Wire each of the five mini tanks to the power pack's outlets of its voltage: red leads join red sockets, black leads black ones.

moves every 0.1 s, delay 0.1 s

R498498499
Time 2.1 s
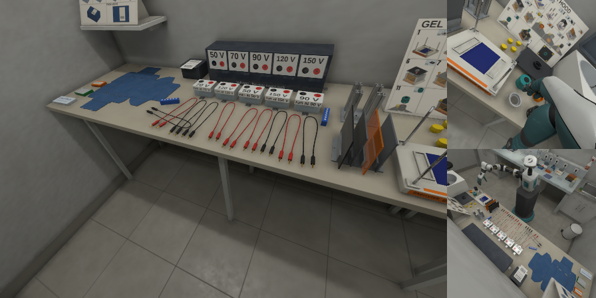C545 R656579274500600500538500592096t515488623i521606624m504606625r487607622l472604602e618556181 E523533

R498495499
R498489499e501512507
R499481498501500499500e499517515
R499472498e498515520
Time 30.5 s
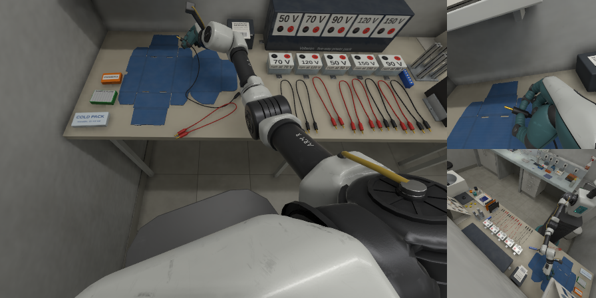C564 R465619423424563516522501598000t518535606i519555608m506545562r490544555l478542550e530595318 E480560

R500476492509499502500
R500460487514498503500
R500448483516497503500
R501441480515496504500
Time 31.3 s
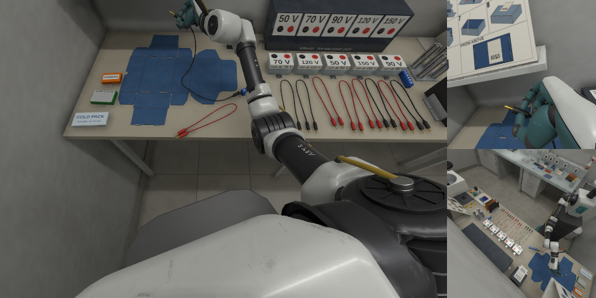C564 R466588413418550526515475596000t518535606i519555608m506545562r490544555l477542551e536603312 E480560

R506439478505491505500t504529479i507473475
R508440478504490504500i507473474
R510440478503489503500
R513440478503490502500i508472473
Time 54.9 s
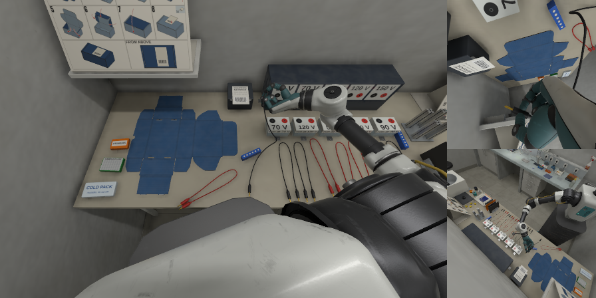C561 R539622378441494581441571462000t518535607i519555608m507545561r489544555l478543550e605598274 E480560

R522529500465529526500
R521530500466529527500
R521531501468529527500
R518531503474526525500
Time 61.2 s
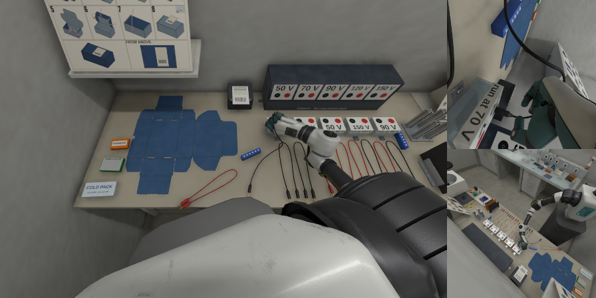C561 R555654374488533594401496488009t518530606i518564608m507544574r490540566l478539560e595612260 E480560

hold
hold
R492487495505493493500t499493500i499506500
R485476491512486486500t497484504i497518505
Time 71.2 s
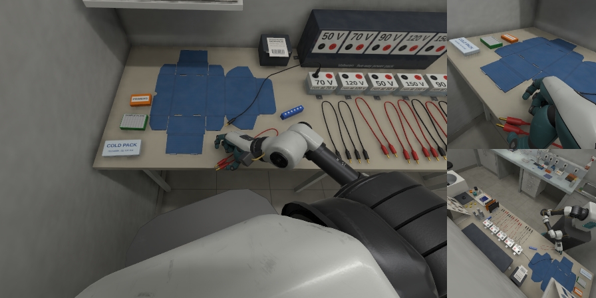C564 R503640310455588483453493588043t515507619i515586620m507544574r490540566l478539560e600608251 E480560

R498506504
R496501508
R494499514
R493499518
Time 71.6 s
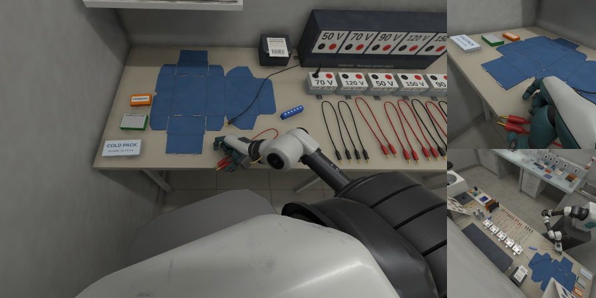C564 R502642311456588483453493588043t515507619i515586620m507544574r490540566l478539560e598610250 E480560

R492499521
R492499523t498505499
R492498522t496511498
R493496520501501500500t494517498
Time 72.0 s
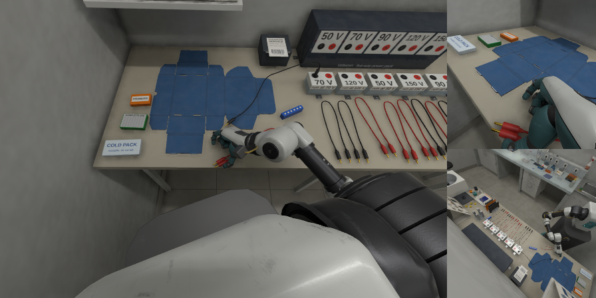C564 R500643318456588482453494588058t520492619i515586620m507544574r490540566l478539560e590616255 E480560

R496487517499504499500t492523497
R499478516498507499500t490529496
R506480515495508497500t495512497
R509485513496507498500t500497501
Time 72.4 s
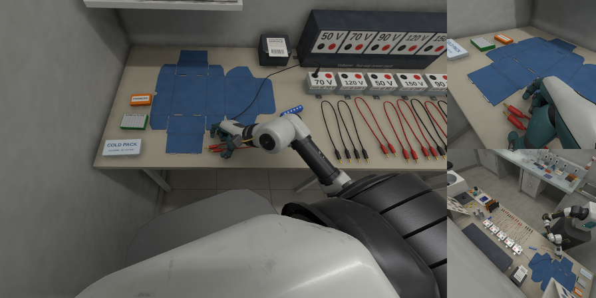C564 R500638322456588483458497591036t512514616i515586620m507544574r490540566l478539560e591615260 E480560

R508491510t501493502
R503496504499502500500t501494502
Rt502497501
hold
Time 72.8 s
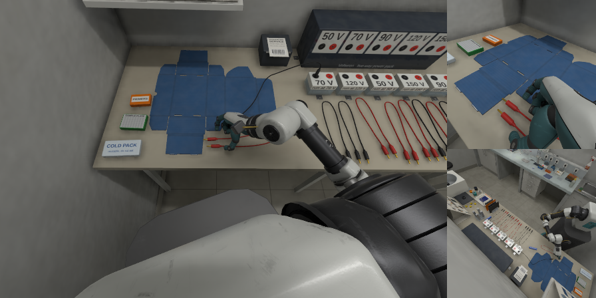C564 R502635326456588482463500593042t513508618i515586620m507544574r490540566l478539560e593613264 E480560

hold
hold
R494504486500513499500
R489509474500526499500
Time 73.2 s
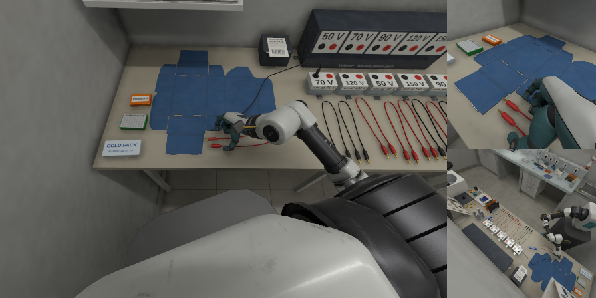C564 R502636326456588483464500593043t515508619i515586620m507544574r490540566l478539560e593613264 E480560

R487512470501530500500
R490513477501523500500
R495512487500512499500
R498510494500505499500
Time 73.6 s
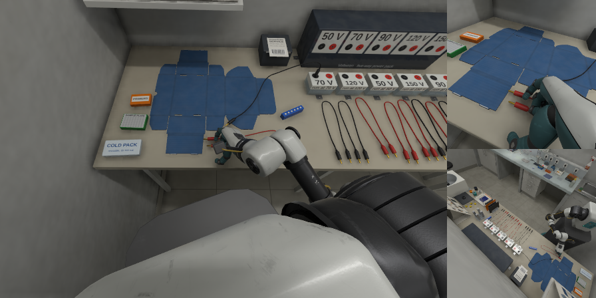C564 R498641317453588498496500600043t515507619i515586620m507544574r490540566l478539560e582621245 E480560

R500505494
R500502490
R499500485
R499500485
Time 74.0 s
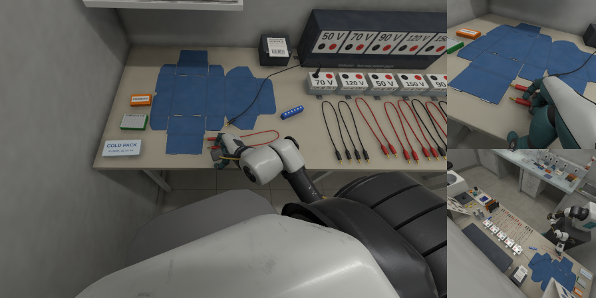C564 R498643314453588499498500600042t515508619i515586620m507544574r490540566l478539560e578622237 E480560

R499500489
R499499495
Ri500499499
hold
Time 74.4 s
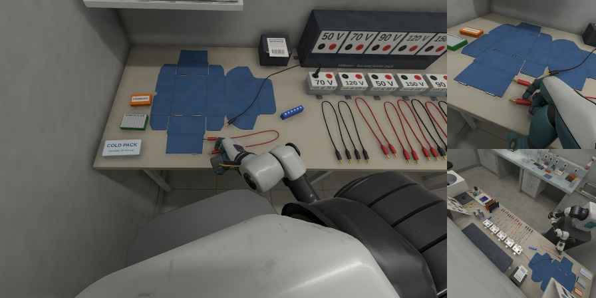C564 R499643310453589500498500600043t515508619i515587620m507544574r490540566l478539560e578621233 E480560

hold
hold
R499499501500494500500t500502497i500496494
R500500503500487500500t500505492i500495492
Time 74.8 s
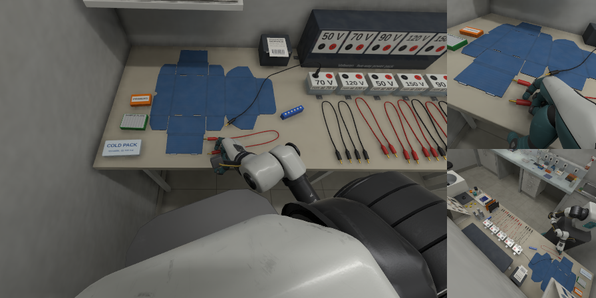C564 R498643310453588499496500600041t515508618i515584617m507544574r490540566l478539560e579621234 E480560

R501502506500483500500i500495492
R501503507499484500500t501504493i501496494
R499504506499489500500t501504495i501495497
R497503504500495500500t501504496i501496498
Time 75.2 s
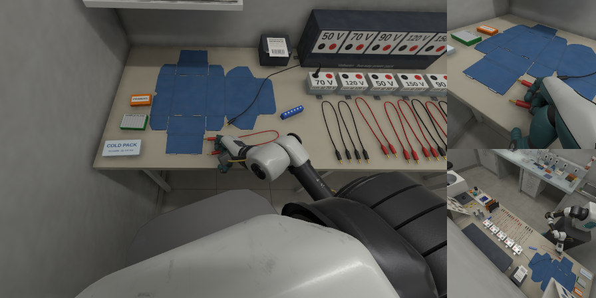C564 R499644312455588490478500598032t515514610i516578608m507544574r490540566l478539560e586618242 E480560

R496503503t501505498i501496500
R497503503t501504499i501495500
R498502504t500505500i500495500
R499502504t500504500i500495500
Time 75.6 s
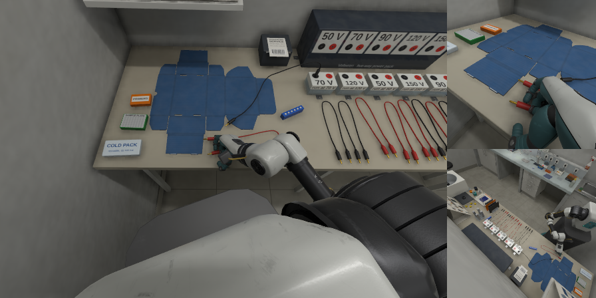C564 R498645313455588489476500597024t516519607i517572608m507544574r490540566l478539560e585619243 E480560

R499501504i500495500
R498501503t501502500i501495500
R498501503i500495500
R498501503t500504500i500495500
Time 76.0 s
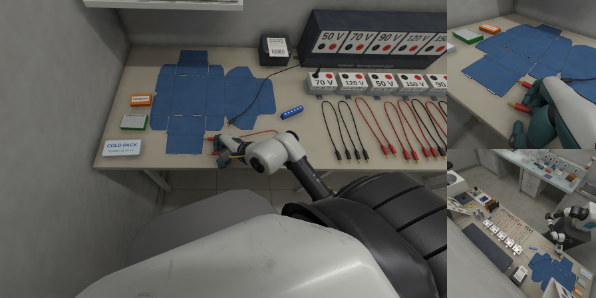C564 R498646315455588489476500597017t517523607i517565608m507544574r490540566l478539560e584620244 E480560

R499501504t500504500i501495500
Rt500505500i501495500
R499501503t500504500i501495500
R499500503t499504500i500495500
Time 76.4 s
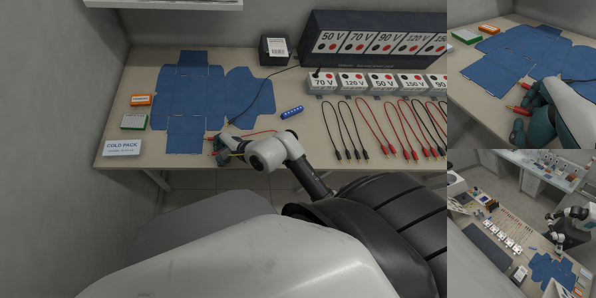C564 R498646316455588489476500597010t518527606i518560608m507544574r490540566l478539560e584620245 E480560

Rt499504500i500495500
Rt499504500i500495500
Rt500504500i501495500
R499501500t500505498i501495497
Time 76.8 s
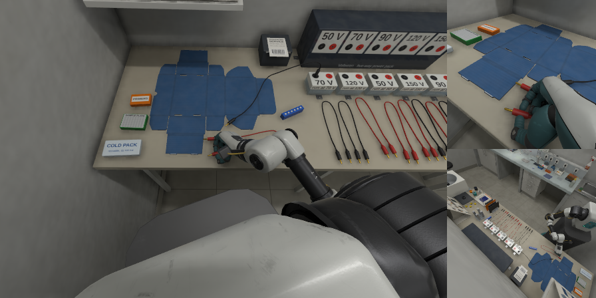C564 R498646317455588489476500597002t518532607i519554608m507544574r490540566l478539560e583620246 E480560

Rt502517491i504485489m500500498r500500497l501500498
Rt503526482i506477479m500500497l501500497
R499500500t504529479i507474476m500500497r500500497
Rt504530478i507472475m500500497r500500497l501500497
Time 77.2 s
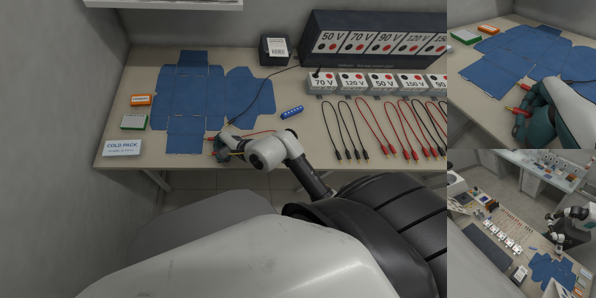C564 R498646317455588489476500597000t518534606i519554607m507544571r490540564l479539558e583620245 E480560

Rm500500497r500500497
R499495500502499500500m500500497r500500497l500500498
R499486500505496499500t504528478m500500497r500500497l500500498
R499473500508493498500t504527479i507472475m500500497l500500498
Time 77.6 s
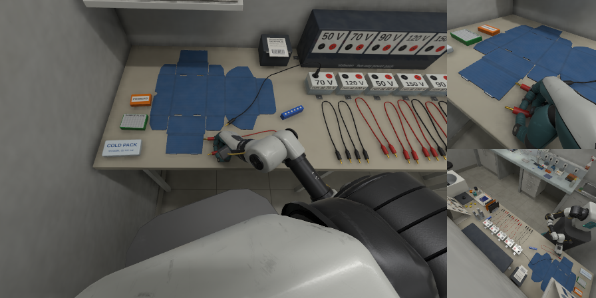C564 R498645317455589490475498597000t518536606i519555608m507544568r490540560l479539555e583620246 E480560

R500461500510490497500t503523483i506475479m500500497r500501497l500501498
R501451500511486497500t502519487i505478483m500500497l500501498
R502442500511482495500t502516490i504481487m500500497r500501497l500501498
R505436500509480494500t501513492i503484489r500501498l500501498
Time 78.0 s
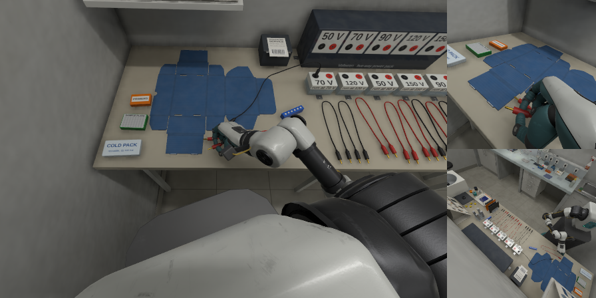C564 R499628317460592496458486590000t518535606i519555608m507544563r490541557l478541552e594613260 E480560

R508434501504481493500t502515491i504482488m500501498
R511434502497484494500t502518488i504480485m500501499r499502500l500501499
R513434503491488496500t503521485i505478482m500501500l500501500
R515433504484491499500t503524483i506476480
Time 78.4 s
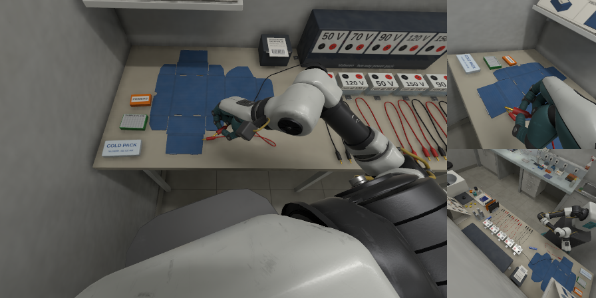C564 R503607317468594490440489580000t518535606i519554608m507545562r490542556l478542550e600600279 E480560

R516434505478494503500t504527480i507474476
R516437506473495506500t504529477i507472473
R516440506470495510500
R516442506470494513500
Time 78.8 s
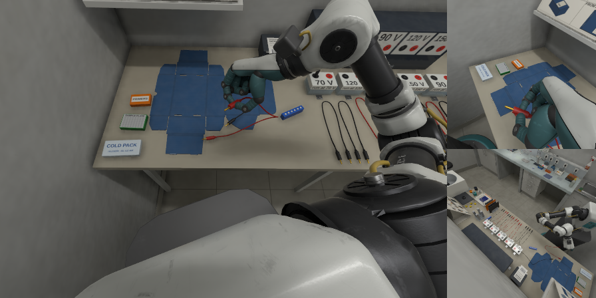C564 R509582318467586462434508575000t518536606i519555608m507545562r490543556l478542551e601586295 E480560

R516445506471493516500t505528478
R516445506474491518500
R516445506477490520500
R515447505484490519500
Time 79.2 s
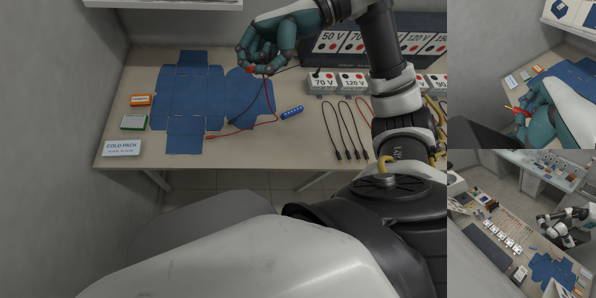C564 R516558319456555429423517561000t518536606i519555608m507545562r490543556l478542551e596585302 E480560

R512451504491491516500
R509459503497493512500
R506467502501496508500
R504477500502499505500t504526480i507472475
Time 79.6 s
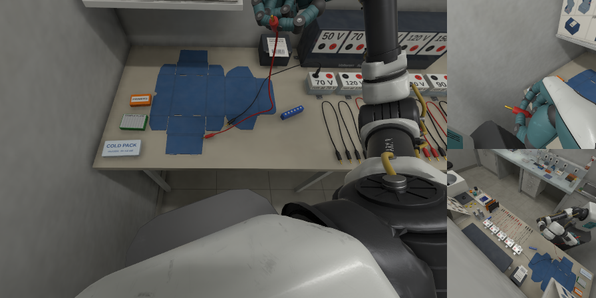C564 R520543321455543422416509553000t518536606i519555608m507545562r490543556l478542551e591584307 E480560

R501488499502500502500t503523484i506475479m500500499r500501499l500500499
Rt502519487i505478482m500501498r500501498l500501498
Rt502515490i504481486
Rt502513493i504483489l501500500
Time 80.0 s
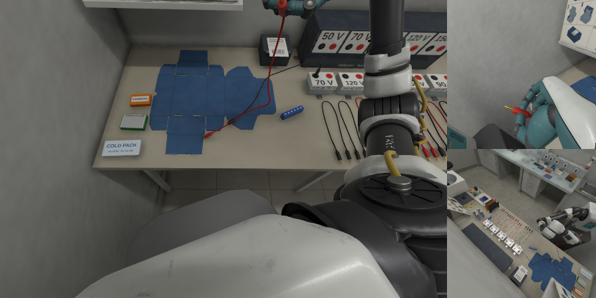C564 R521539321454543422415505553000t518535606i519555608m507546561r490544555l477543549e590582309 E480560

Rm500499501
R499498498
Rt502514492i504484489m500499502r500500501l500499501
R499497497
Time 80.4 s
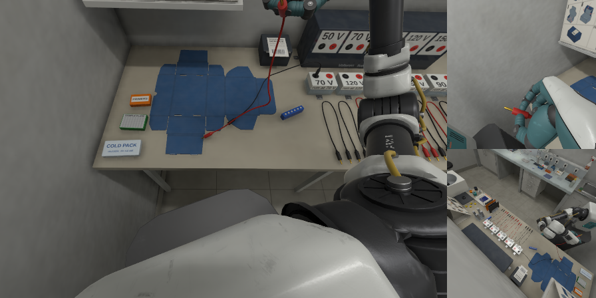C564 R521539321454543422415505553000t518534607i519554609m507545562r490544555l478542550e590582309 E480560

hold
hold
hold
hold
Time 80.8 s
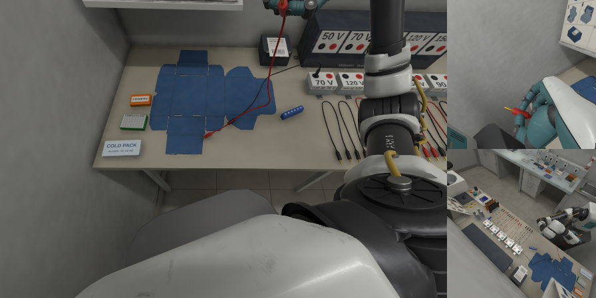C564 R521539321454543422415505553000t518534607i519554609m507545562r490544555l478542550e590582309 E480560

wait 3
R499496498
R499491498e502492498
R499482498e501484497
R500474497e500476496
R499469497e497473499
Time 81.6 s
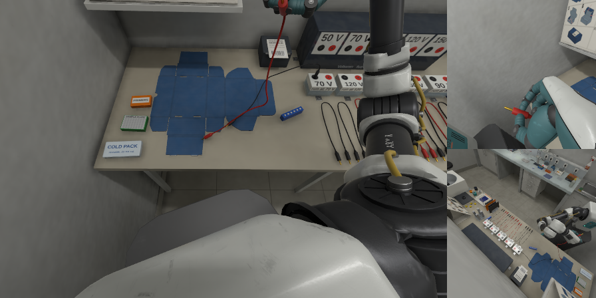C564 R521538322454543422415505553000t518534607i519554609m507545562r490544555l478542550e589581310 E480560

R499467498e495473501
R498470500e496474500
R499474500e499475497
R499475499e500475497
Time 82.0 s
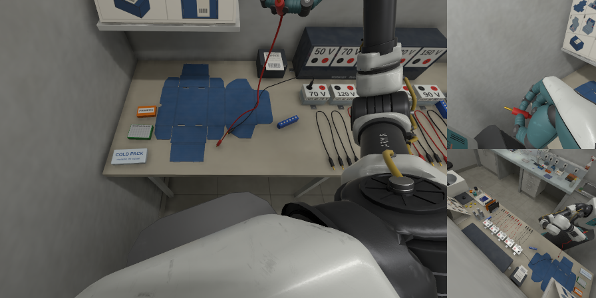C563 R520537324454543422415505553000t518534607i519554609m507545562r490544555l478542550e586582314 E480560

R499475499e501476497
R499475499e500476497
R498476499e501476497
R498476499e502476496
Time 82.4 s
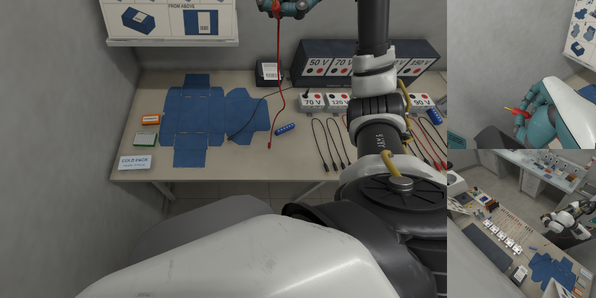C561 R519538327454543422415505553000t518534607i519554609m507545562r490544555l478542550e583582316 E480560

R499477499e503476495
R499480499e505477494
R499487499e506484494
Re505492495
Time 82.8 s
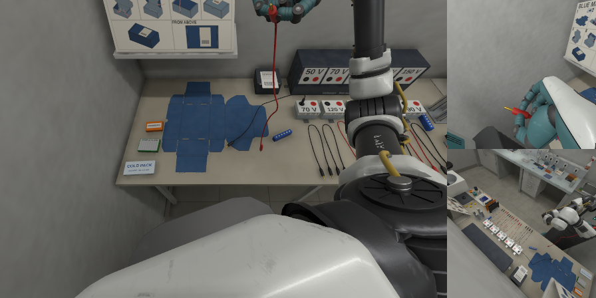C561 R518540328454543422415505553000t518534607i519554609m507545562r490544555l478542550e583583315 E480560

hold
hold
hold
hold
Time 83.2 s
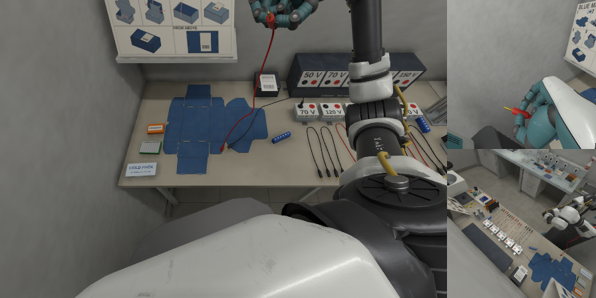C561 R518541328454543422415505553000t518534607i519554609m507545562r490544555l478542550e584585315 E480560

hold
hold
B499499500
B497497500
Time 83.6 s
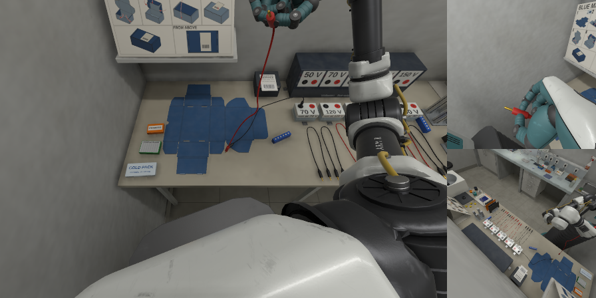C561 R518541328454543422415505553000t518534607i519554609m507545562r490544555l478542550e584585315 E480560

B493492500
B489487500
B484482500
B480478499
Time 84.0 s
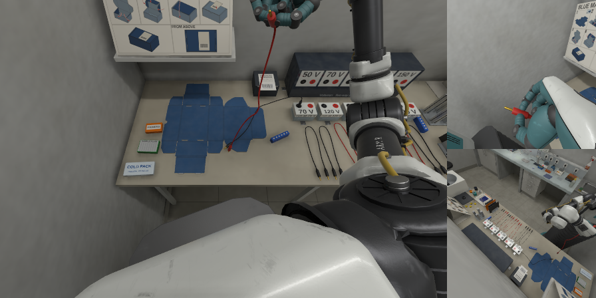C561 R519541328454543422415505553000t518534607i519554609m507545562r490544555l478542550e586584314 E480560

B477474499
B474471499
B473469500
B471467500
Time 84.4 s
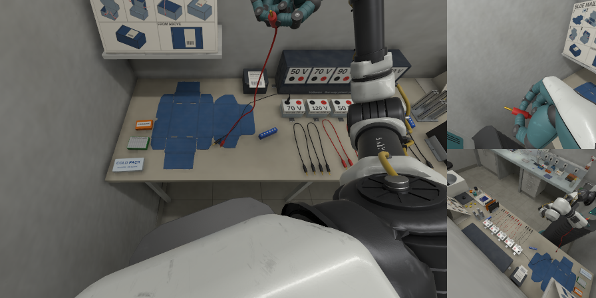C561 R519541328454543422415505553000t518534607i519554609m507545562r490544555l478542550e586584314 E480560

B471466500
B469466499
B470467499
B472468499
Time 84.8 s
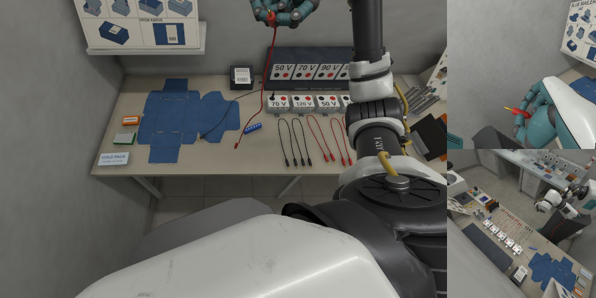C561 R518541328454543422415505553000t518534607i519554609m507545562r490544555l478542550e584584315 E480560

B474470500
B476473500
B479476500
B482480499
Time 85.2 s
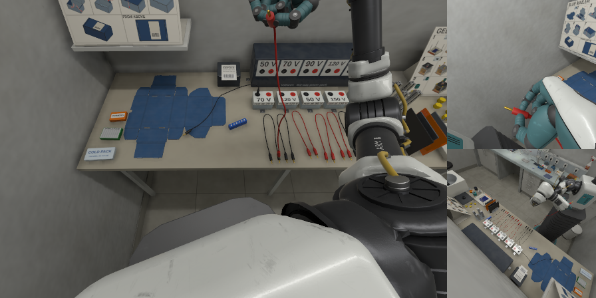C561 R518541328454543422415505553000t518534607i519554609m507545562r490544555l478542550e584585315 E480560

B486484499
B490489500
B495494500
hold
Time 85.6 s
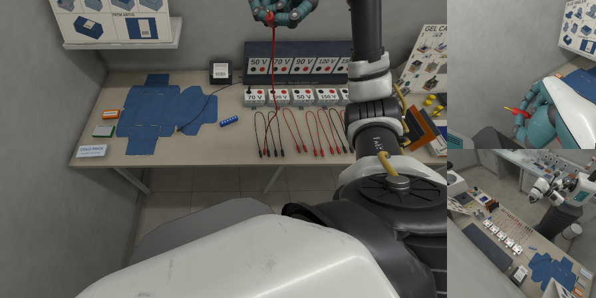C561 R518541328454543422415505553000t518534607i519554609m507545562r490544555l478542550e582585316 E480560

hold
hold
hold
hold
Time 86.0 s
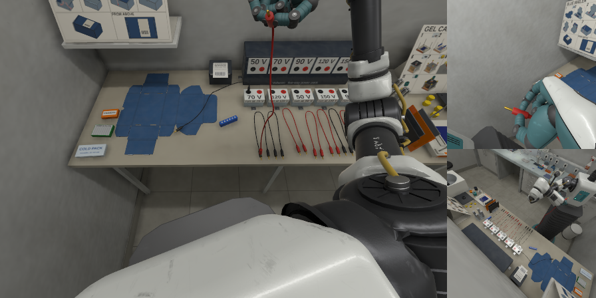C561 R518541328454543422415505553000t518534607i519554609m507545562r490544555l478542550e584585315 E480560

hold
hold
hold
R498498499
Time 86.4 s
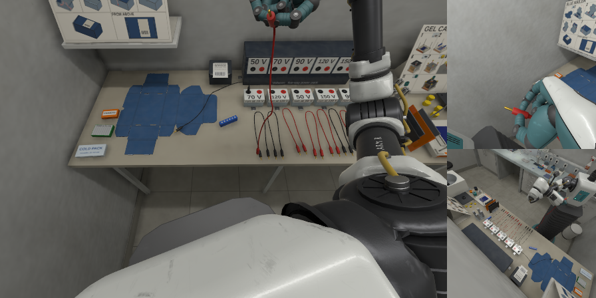C561 R518541328454543422415505553000t518534607i519554609m507545562r490544555l478542550e583585315 E480560

hold
hold
hold
hold
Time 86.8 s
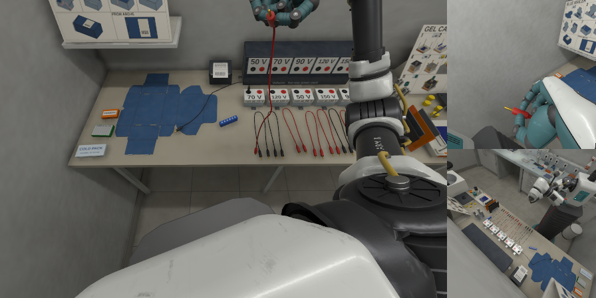C561 R518541328454543422415505553000t518534607i519554609m507545562r490544555l478542550e583584315 E480560

hold
hold
hold
hold
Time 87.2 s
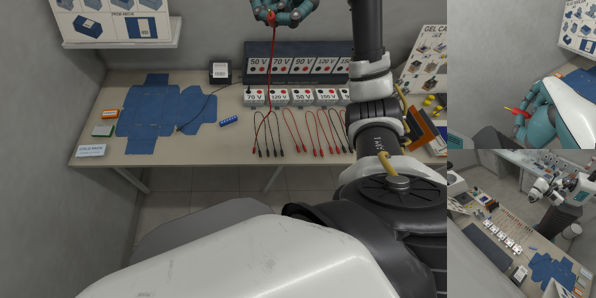C561 R518541328454543422415505553000t518534607i519554609m507545562r490544555l478542550e583584315 E480560

hold
hold
hold
hold
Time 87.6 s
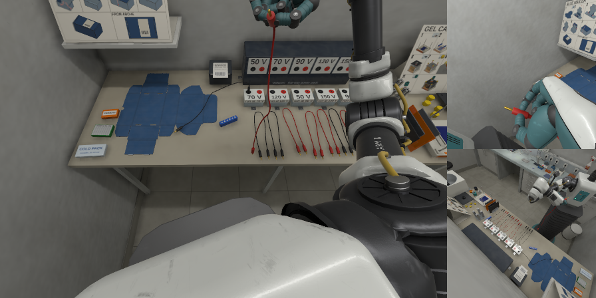C561 R518541328454543422415505553000t518534607i519554609m507545562r490544555l478542550e583584315 E480560

hold
hold
hold
hold
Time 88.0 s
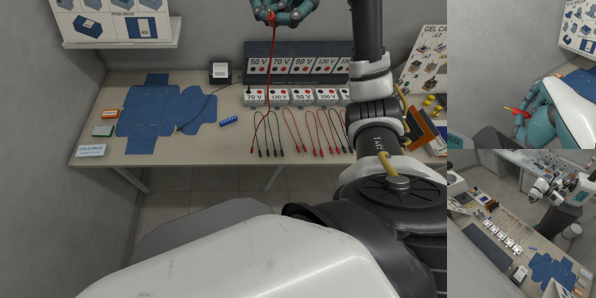C561 R518541328454543422415505553000t518534607i519554609m507545562r490544555l478542550e583584315 E480560

hold
hold
hold
hold
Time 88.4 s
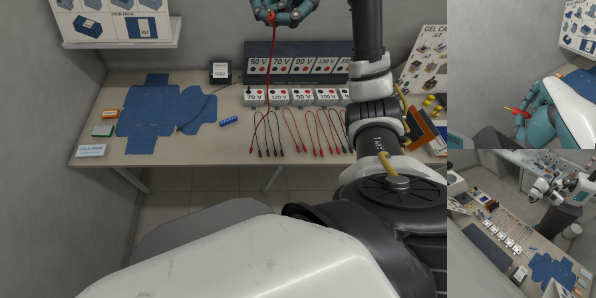C561 R518541328454543422415505553000t518534607i519554609m507545562r490544555l478542550e583584315 E480560

hold
hold
hold
hold
